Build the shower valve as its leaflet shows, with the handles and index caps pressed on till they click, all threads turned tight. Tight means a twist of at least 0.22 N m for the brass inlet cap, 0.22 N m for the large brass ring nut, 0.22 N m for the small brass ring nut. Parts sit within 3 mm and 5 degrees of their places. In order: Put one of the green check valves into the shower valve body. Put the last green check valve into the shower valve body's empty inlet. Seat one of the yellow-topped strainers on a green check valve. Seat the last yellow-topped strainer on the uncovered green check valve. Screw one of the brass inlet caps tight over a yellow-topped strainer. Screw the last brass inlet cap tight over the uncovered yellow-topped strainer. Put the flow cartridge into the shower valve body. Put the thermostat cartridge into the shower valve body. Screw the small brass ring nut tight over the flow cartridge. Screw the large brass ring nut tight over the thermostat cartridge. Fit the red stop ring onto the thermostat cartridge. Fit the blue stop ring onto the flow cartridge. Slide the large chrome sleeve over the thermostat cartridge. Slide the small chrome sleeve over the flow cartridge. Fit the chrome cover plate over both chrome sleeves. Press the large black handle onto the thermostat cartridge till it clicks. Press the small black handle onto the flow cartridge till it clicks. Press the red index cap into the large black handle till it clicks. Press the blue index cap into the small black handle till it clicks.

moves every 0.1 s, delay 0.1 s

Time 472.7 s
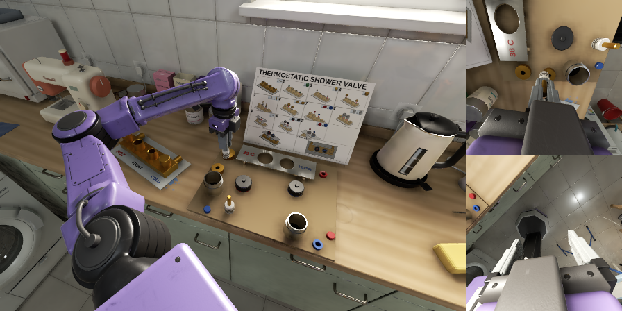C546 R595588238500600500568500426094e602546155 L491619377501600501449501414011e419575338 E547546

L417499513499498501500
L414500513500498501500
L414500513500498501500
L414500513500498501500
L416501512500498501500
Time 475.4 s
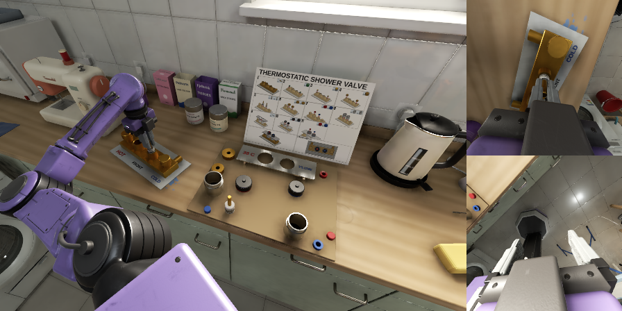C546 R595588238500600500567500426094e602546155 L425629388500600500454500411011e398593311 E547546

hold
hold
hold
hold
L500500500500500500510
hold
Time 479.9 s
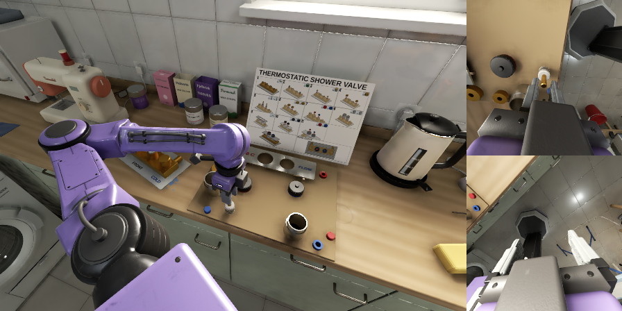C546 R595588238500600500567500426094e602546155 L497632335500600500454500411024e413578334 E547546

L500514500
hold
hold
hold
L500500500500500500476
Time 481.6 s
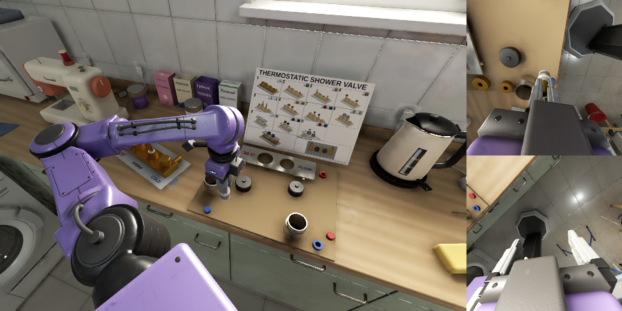C546 R595588238500600500568500426094e602546155 L492619338500600500454500411011e411578331 E547546

L440469544
L434485548
L431494550
L431498550
L431499550
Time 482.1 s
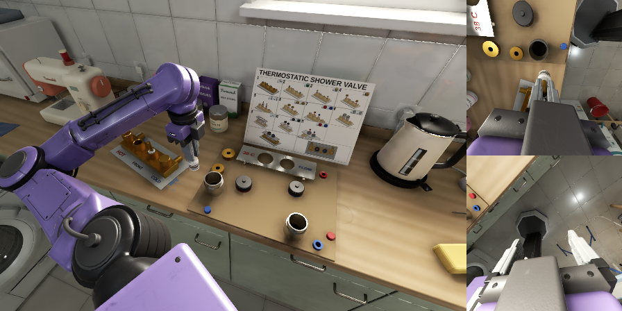C546 R595588238500600500568500426094e602546155 L468609357501600499454500411011e401583318 E547546

L431500550e492503485
L430500550e495498491
L430500550e497495496
L430500550e501495503
L431500550e504496508
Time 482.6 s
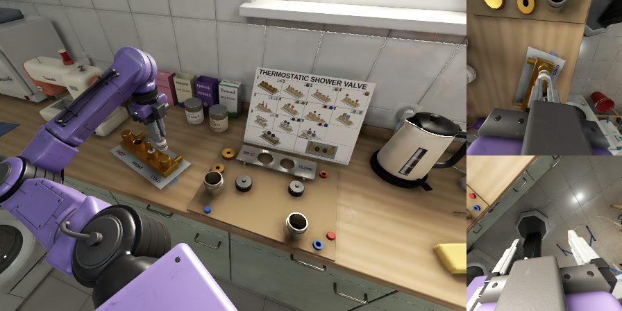C546 R595587238500600500568500426094e602546155 L439608378501600499454499411011e397584312 E547546

L432500549
L438504544
L446509538
L460520528
L473530519
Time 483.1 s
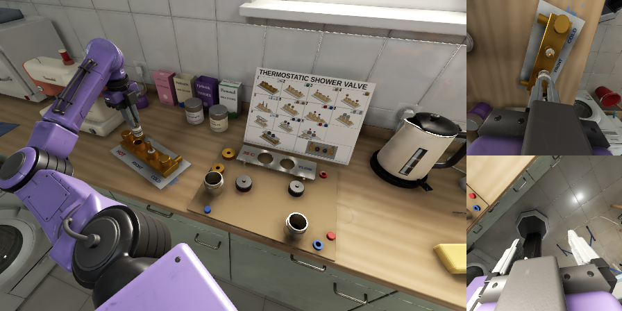C546 R595588238500600500568500426094e602546155 L414610396501600499454499411011e401583318 E547546

L486532510
L494526504
L498516501
hold
hold
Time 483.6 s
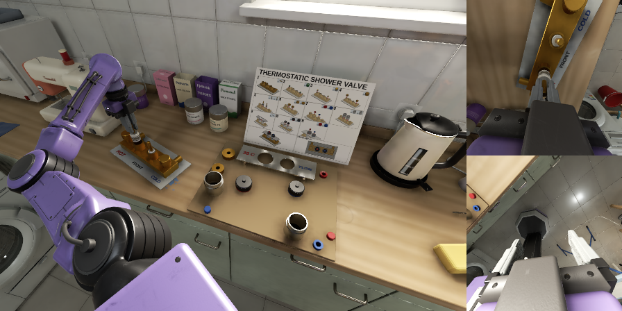C546 R595588238500600500567500426094e602546155 L409621400500600500454500411011e402586319 E547546

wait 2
L500501500
L500503500
L500507500
L500511500
L500513499
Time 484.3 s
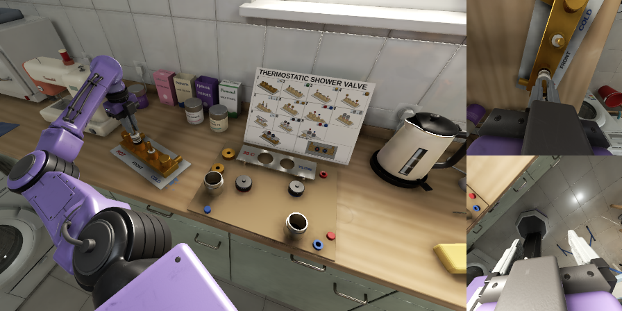C546 R595588238500600500567500426094e602546155 L409622400500600500454500411011e402587319 E547546

L500513499
L500512499
L500512500
L500512500
L500512500
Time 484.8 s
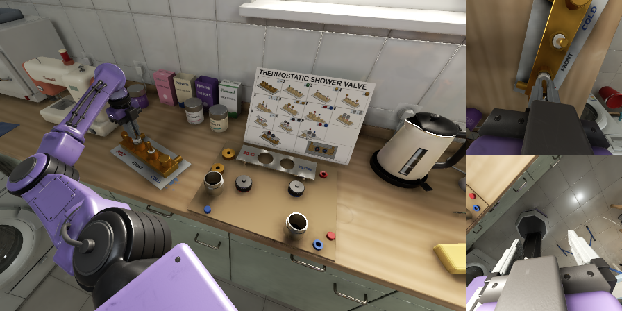C546 R595588238500600500568500426094e602546155 L408628400500600500454500411011e401588318 E547546

L500508500
hold
hold
hold
L501500499500500500510
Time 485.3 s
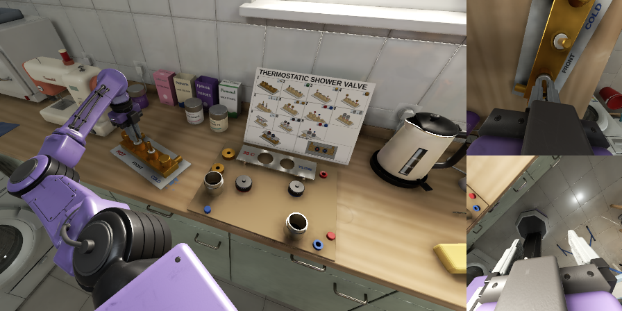C546 R595588238500600500567500426094e602546155 L408631400500600500454500411011e401589318 E547546

hold
L500500500
hold
hold
hold
L500490500
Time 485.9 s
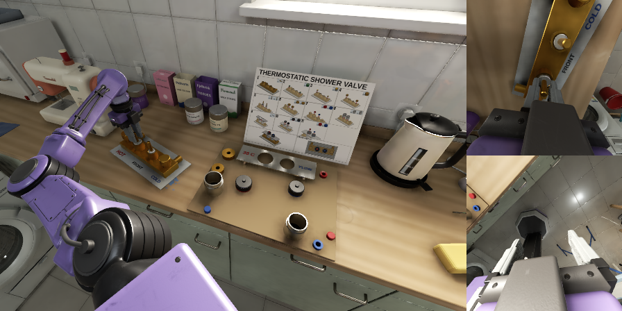C546 R595588238500600500567500426094e602546155 L409631400500600500454500411021e401589318 E547546

L500479499
L500470499
L501469499
L506478498500497500500
L513489496500494500535
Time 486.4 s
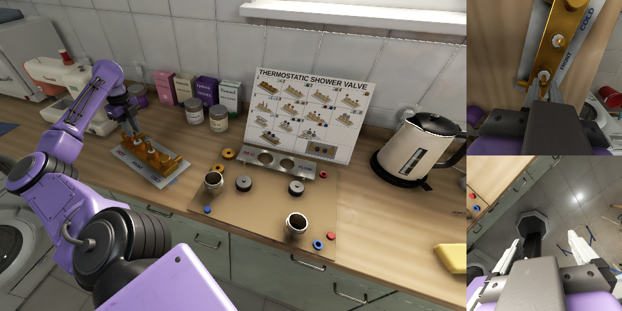C546 R595588238500600500567500426094e602546155 L409623400500600500454500411021e401587319 E547546

L527497491500488500500
L541499486500482500500e496499494
L557500480500474500500e496498494
L569500476500469500500
L577500474499466499500
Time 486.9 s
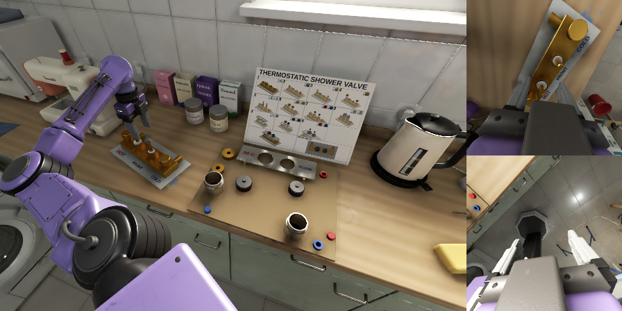C546 R595588238500600500567500426094e602546155 L421620396500600501472501404056e400586317 E547546

L580500474499465499500
L581500474499464499500
L581501474499464499500
L581501474499464499500
L580503475500465499500
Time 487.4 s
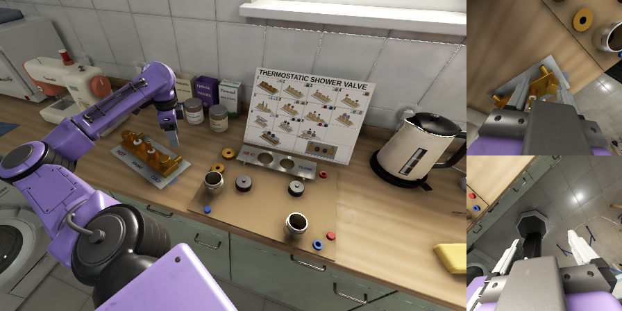C546 R595588238500600500567500426094e602546155 L453620385499600501522501402056e402580321 E547546

L573512478500468499500
L563524481500472499500
L547537487499480499500
L531544491500486499500
L516540496
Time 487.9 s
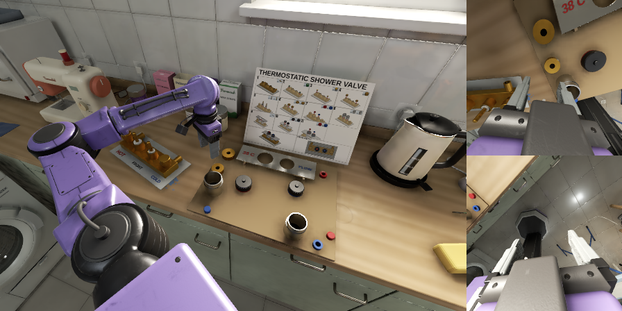C546 R595588238500600500568500426094e602546155 L482627377499600500562500421056e411577332 E547546

L507530498
L502517500
hold
hold
hold
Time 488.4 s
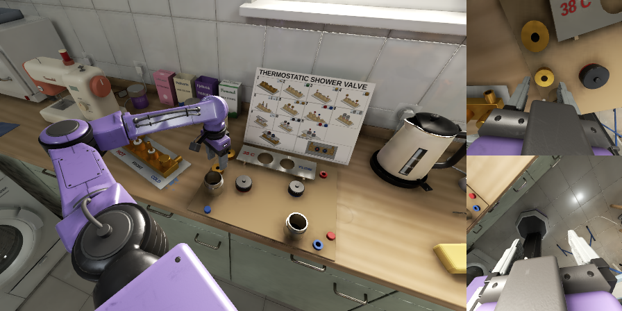C546 R595588238500600500568500426094e602546155 L486638376500600500566500425056e414577334 E547546

hold
L500501500
L500504499
L500513499
L500522500
L500526500
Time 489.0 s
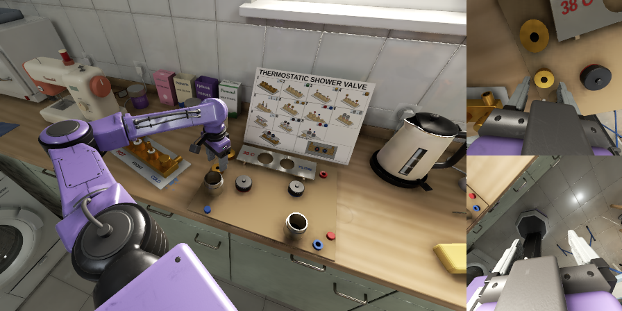C546 R595588238500600500567500426094e602546155 L486641375500600500566500425056e413577334 E547546

L500525500
L500516500
hold
L500502500500500500500
hold
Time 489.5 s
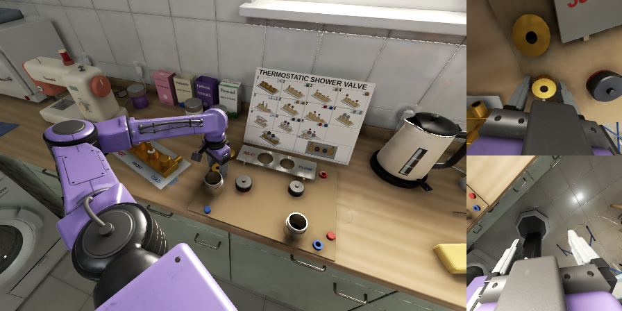C546 R595588238500600500567500426094e602546155 L486648375500600500566500425056e414578334 E547546

hold
L500500500500500500477
hold
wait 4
L500490500
L500479500500499500500
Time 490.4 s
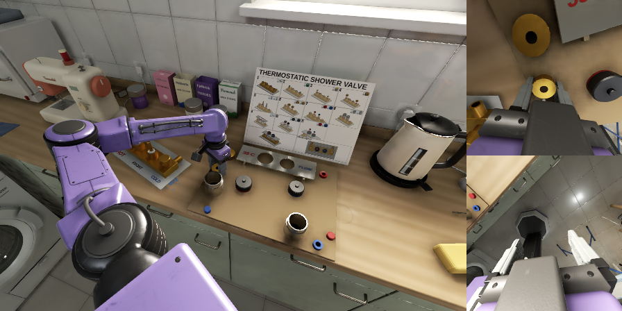C546 R595588238500600500567500426094e602546155 L486649375500600500566500425044e414578334 E547546

L497462501500496500500
L492450501500491500500
L482441503500481500500
L472440505499470500500
L459448508499457500500
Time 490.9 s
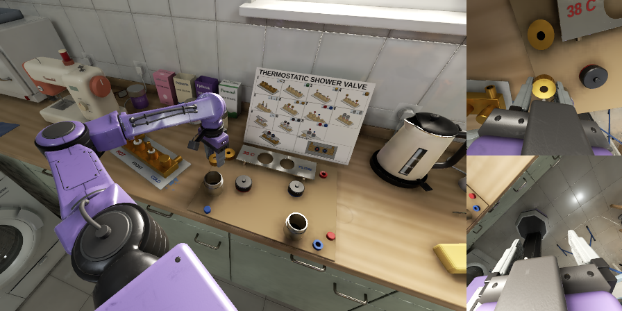C546 R595588238500600500567500426094e602546155 L484633376500600501573500432044e412577332 E547546

L449460510499448500500
L443476511499441501500
L441489511499438501500
L440497511499437501500
L440499511500437501500
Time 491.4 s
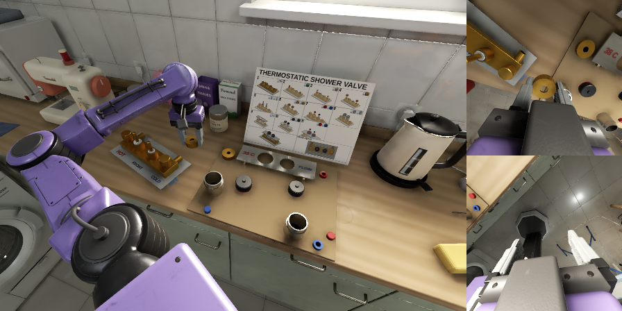C546 R595588238500600500568500426094e602546155 L464618380501600500600499498044e404578323 E547546

L439499512500437501500
L440499511500437501500
L443500511500440500500
L448500510501445500500
L457501508501455501500
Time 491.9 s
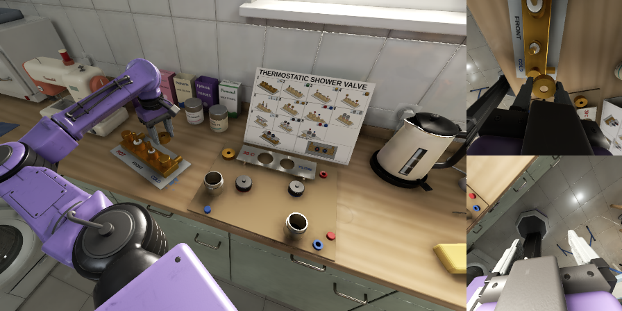C546 R595588238500600500567500426094e602546155 L439618385500600499563500578044e398576313 E547546

L467502506501465501500
L480506503500478501500
L489509502500488500500
L496508501
hold
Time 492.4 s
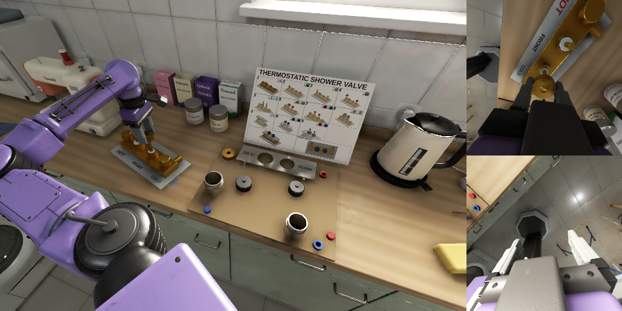C546 R595588238500600500567500426094e602546155 L426620387500600500519500598044e396574310 E547546

hold
hold
L500501499
L500503499
L500507500
L500512500
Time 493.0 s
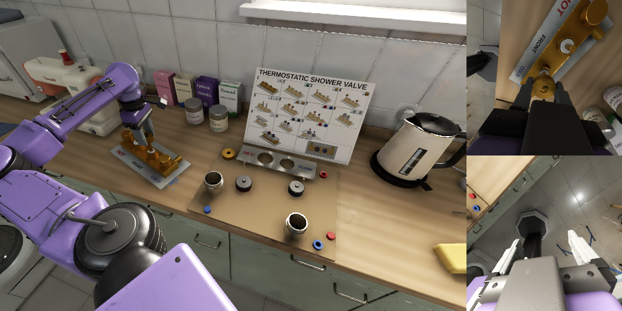C546 R595588238500600500567500426094e602546155 L425621388500600500518500598044e396574309 E547546

L500518500
L500523500
L500526499
L500526499
L500522500
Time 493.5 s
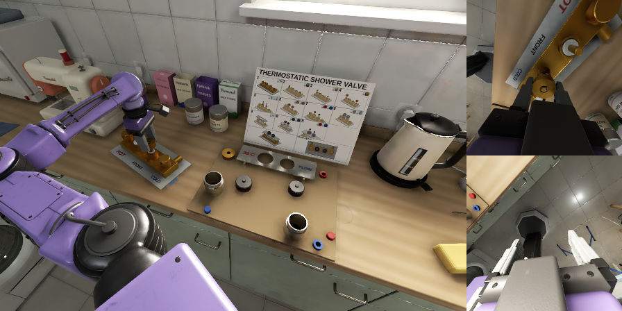C546 R595588238500600500568500426094e602546155 L425629388500600500518500598044e395576309 E547546

L500517500
hold
hold
hold
L500500499500524500500
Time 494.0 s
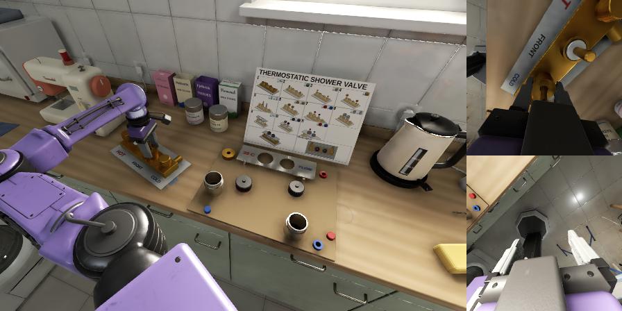C546 R595588238500600500567500426094e602546155 L425636388500600500518500598044e395577309 E547546

L500500499500549500500
L500500499500568500500e500513499
L500500499500574500500
L500500499500575500500
L500500499500576500500e501516499
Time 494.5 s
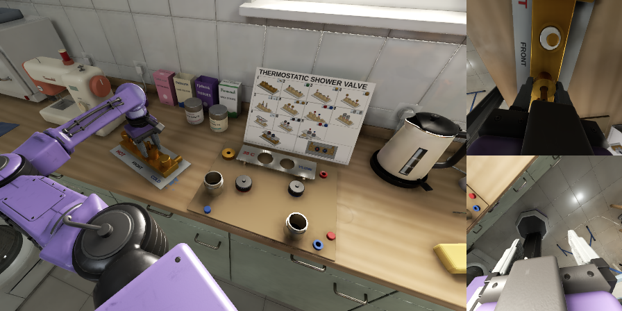C546 R595588238500600500568500426094e602546155 L425635387500600500573500568044e395580309 E547546

L500500499500576500500
L500500499500576500500
L500500499500576500500e502517499
L500500499500576500500
L500500499500576500500
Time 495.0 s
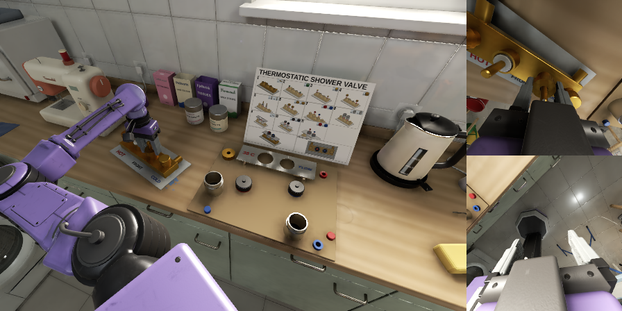C546 R595588238500600500568500426094e602546155 L425636387500600500594500465044e396586309 E547546

L500500499500576500500
L500500499500576500500e504516501
L500500499500576500500
L500500499500575500500
L500500499500575500500e506518502
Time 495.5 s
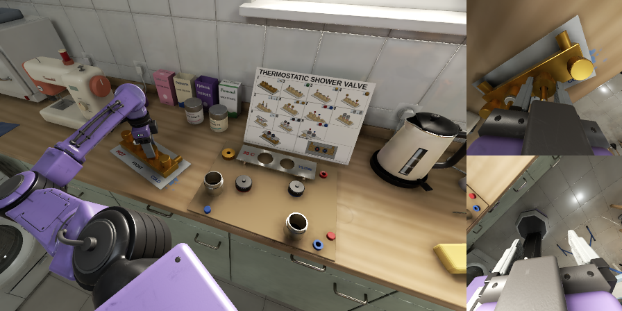C546 R595588238500600500567500426094e602546155 L425636387500600500510500401044e397592309 E547546

L500500499500576500500
L500500499500576500500
L500500500500576500500e508518502
L500500500500576500500
L500500500500576500500e510520503
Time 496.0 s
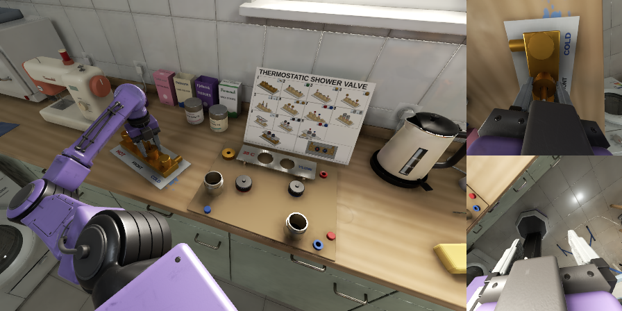C546 R595588238500600500567500426094e602546155 L425636387500600500416500446044e400599309 E547546

L500500500500576500500
L500500500500576500500e507513502
L500500500500568500500
L500500500500528500500
L500500500500482500510
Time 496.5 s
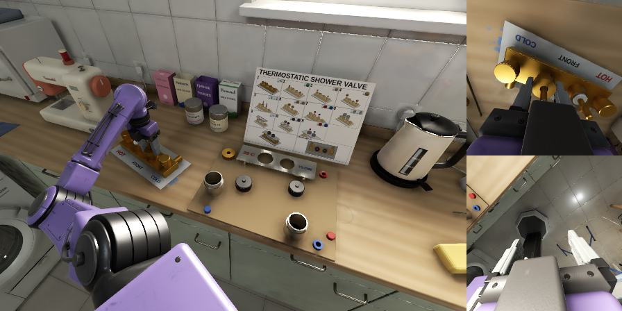C546 R595588238500600500567500426094e602546155 L425636388500600500413500549044e403606311 E547546

L500500500500447500507e492486497
L500500500500433500500
L500500499500429500500
L500500499500429500500e492483498
L500500499500429500500
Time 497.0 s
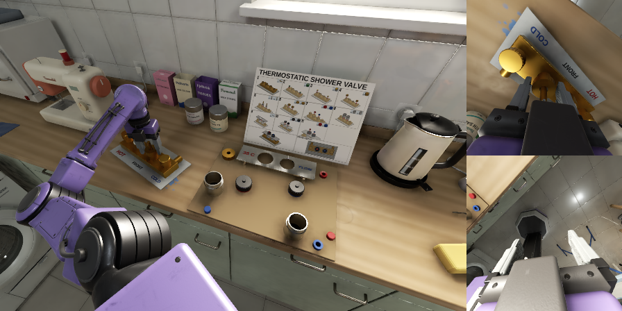C546 R595588238500600500567500426094e602546155 L425636388500600500400500495051e401601310 E547546

L500500500500429500500e495486500
L500500500500429500500
L500499500500429500500
L500500500500429500500e496485500
L500499500500429500500
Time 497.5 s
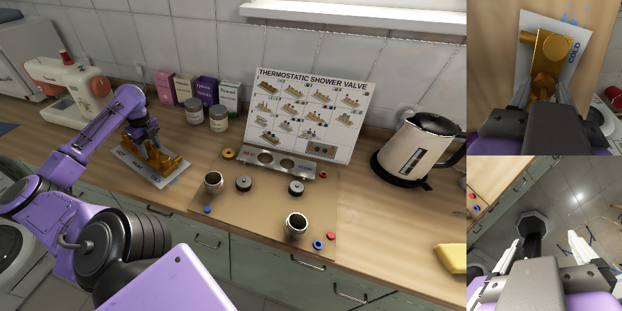C546 R595588238500600500567500426094e602546155 L425636387500600500454500411051e398594309 E547546

L500500500500428500500
L500500500500429500500e497486500
L501500500500429500500
L501500500500429500500
L500500500500429500500e498487500
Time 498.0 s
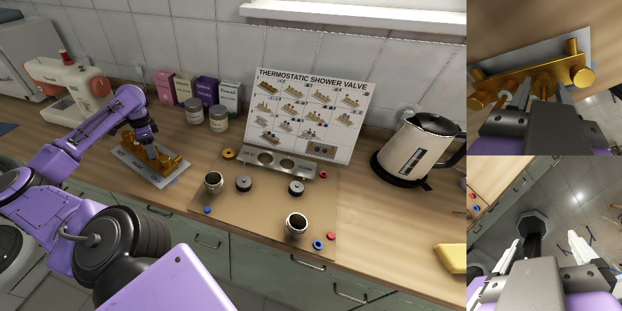C546 R595588238500600500568500426094e602546155 L425636388500600500553500415051e396588309 E547546

L500500500500429500500
L500499500500429500500
L500499500500428500500
L500500499500429500500e499489500
L500500500500429500500
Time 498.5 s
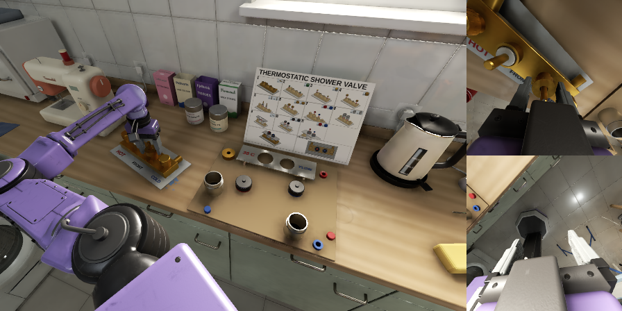C546 R595588238500600500567500426094e602546155 L425636388500600500600500503051e396582309 E547546

L500500500500429499500
L500500500500432500500
L500500500500452500500
L500500500500474500500
L500499500
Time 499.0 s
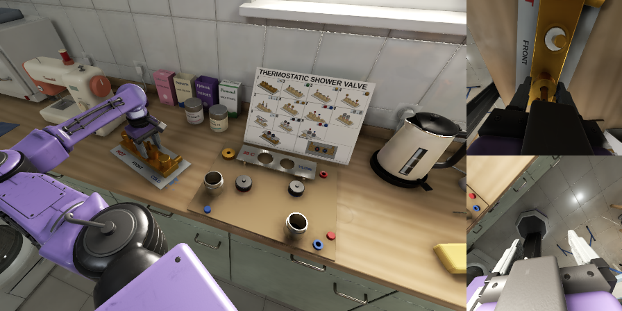C546 R595588238500600500567500426094e602546155 L425636388500600500554500584051e396576309 E547546

hold
hold
hold
L500500500500523500482
L500500500500546500500e500511499
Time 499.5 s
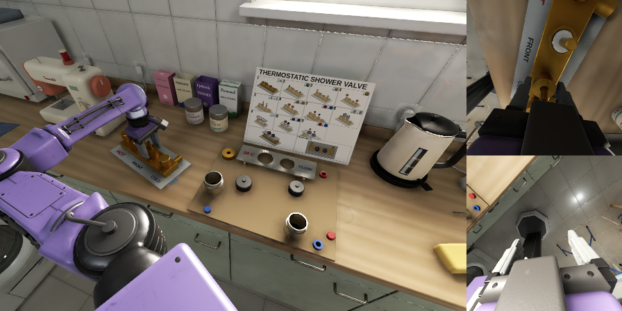C546 R595588238500600500568500426094e602546155 L425636388500600500548500588047e396576309 E547546

L500500500500565500500
L500500500500570500500
L500500500500571500500
L500500500500571500500e501515499
L500500500500571500500
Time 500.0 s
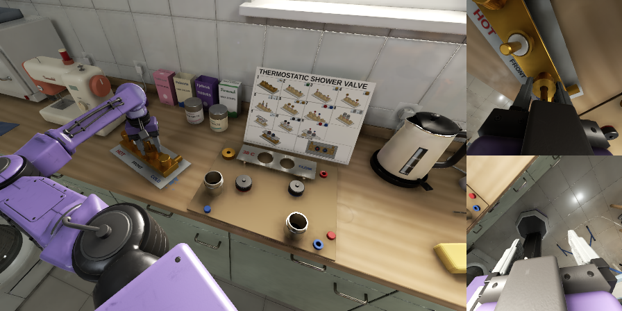C546 R595587238500600500567500426094e602546155 L425636388500600500599500516044e396580309 E547546

L500500500500572500500
L500500500500572500500
L500500500500571500500e502514500
L500500500500571500500
L500500500500571500500
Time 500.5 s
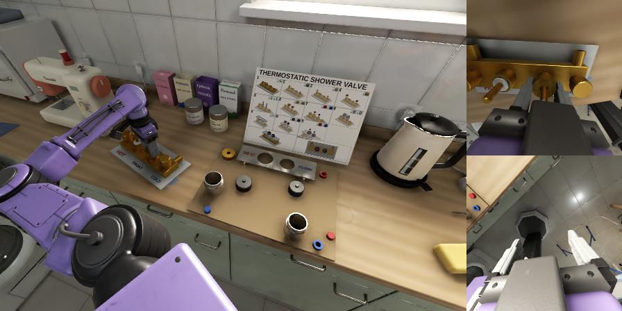C546 R595588238500600500568500426094e602546155 L425636388500600500564500423044e396586309 E547546

L500500499500571500500e503515500
L500500499500571500500
L500500499500571500500
L500500499500572500500e505516502
L500500499499572500500
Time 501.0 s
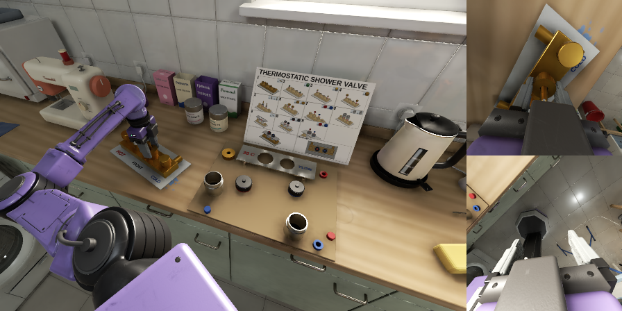C546 R595588238500600500567500426094e602546155 L425636387500600500466500406044e397592309 E547546

L500500499500572500500e506518501
L500500499500571500500
L500500499500571500500e508518503
L500500499500571500500
L500500499500571500500
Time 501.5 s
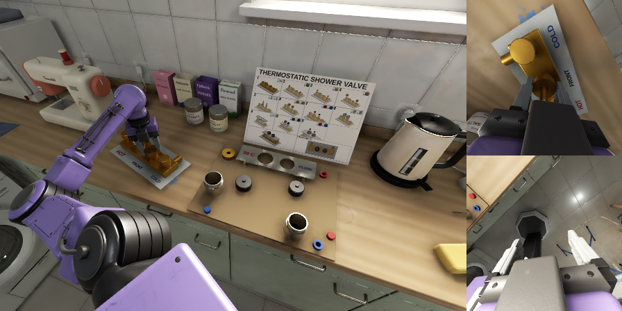C546 R595588238500600500568500426094e602546155 L425636387500600500402500482044e400599309 E547546

L500500499500571500500e509517503
L500500499500564500500
L500500499500525500500
L500500499500481500510e498496500
L500500499500446500507
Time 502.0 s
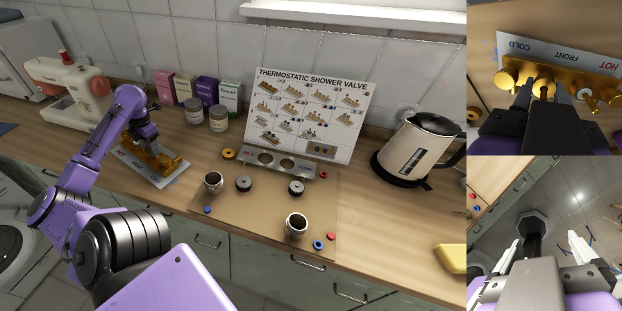C546 R595588238500600500567500426094e602546155 L425636387500600500417500556047e403606310 E547546

L500500500500433500500
L500500500500429500500e492483498
L500500501500429500500
L500500500500429500500
L500500500500429500500e494484499
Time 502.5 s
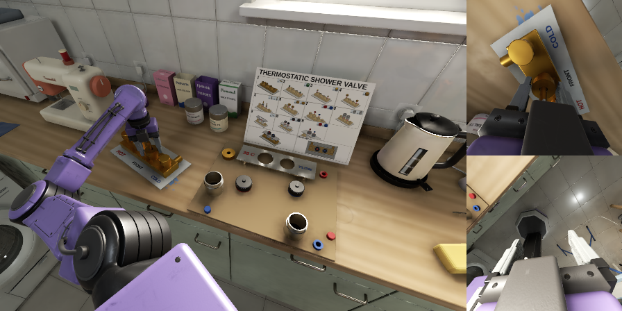C546 R595588238500600500567500426094e602546155 L425637388500600500407500464051e400600309 E547546

L500499500500429500500
L501499500500429500500e496486500
L501499500500428500500
L500500500500428500500
L500500500500429500500e497487500
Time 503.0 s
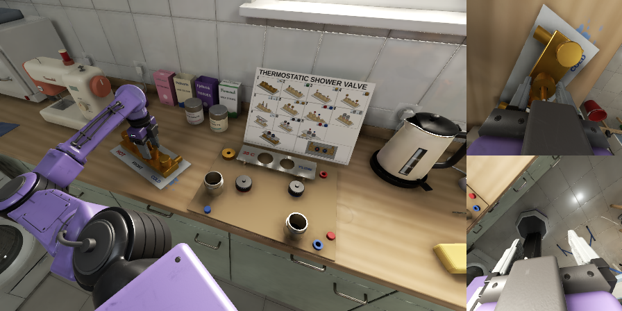C546 R595588238500600500567500426094e602546155 L425636388500600500484500401051e397593309 E547546

L500500500500429500500
L500500500500429500500
L500500500500429500500
L500500500500429500500e498487500
L500499500500429500500
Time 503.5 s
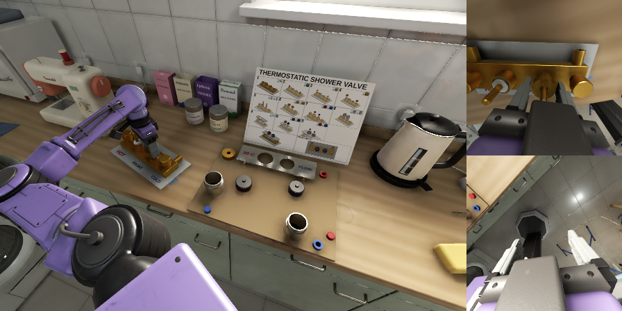C546 R595588238500600500567500426094e602546155 L425637388500600500576500436051e396586309 E547546

L500500499500429500500
L500500500500429499500
L500500500500429499500e499488500
L500499500500429500500
L500499500500429500500
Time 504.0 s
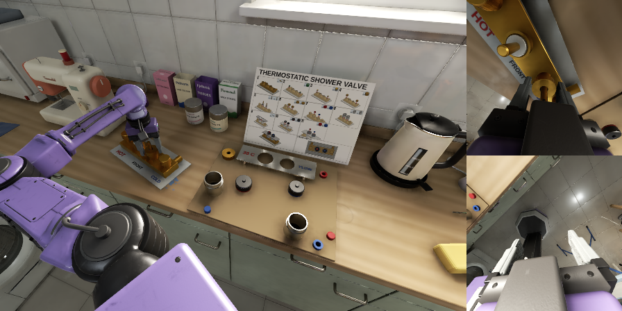C546 R595588238500600500567500426094e602546155 L425636388500600500594500533051e396581309 E547546

L500500500500432500500
L500500500500451500500
hold
hold
hold
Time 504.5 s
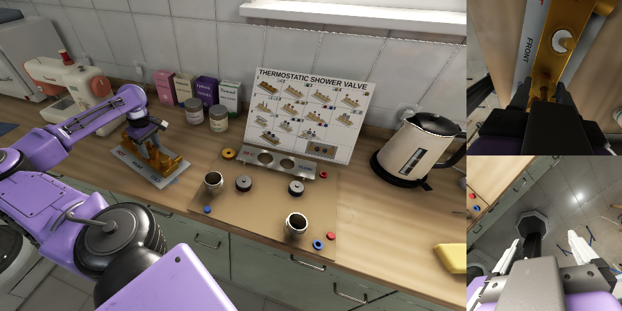C546 R595588238500600500568500426094e602546155 L425636388500600500548500588051e396576309 E547546

hold
L500500499500523500482e500509498
L500500499500546500500
L500500500500564500500
L500500500500570500500
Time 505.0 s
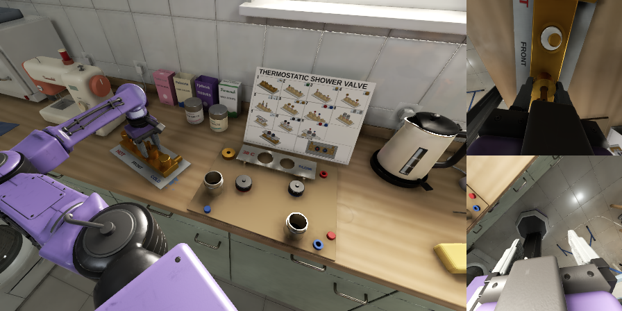C546 R595587238500600500567500426094e602546155 L425636387500600500571500570044e395577309 E547546

L500500499500571500500
L500500499500572500500e501513500
L500500499500572500500
L500500499500571500500
L500500499500571500500e502515500
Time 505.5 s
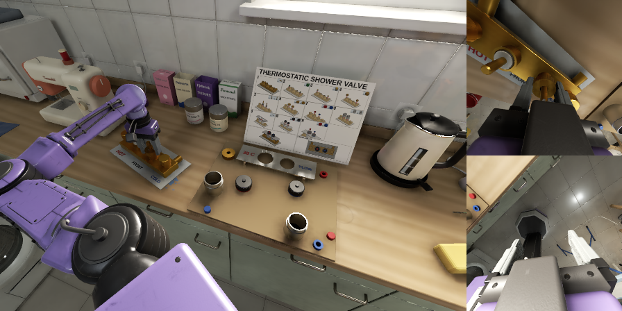C546 R595587238500600500568500426094e602546155 L425636387500600500597500474044e396583309 E547546

L500500499500571500500
L500500499500571500500
L500500499500571500500e503515501
L500500499500571500500
L500500499500572500500
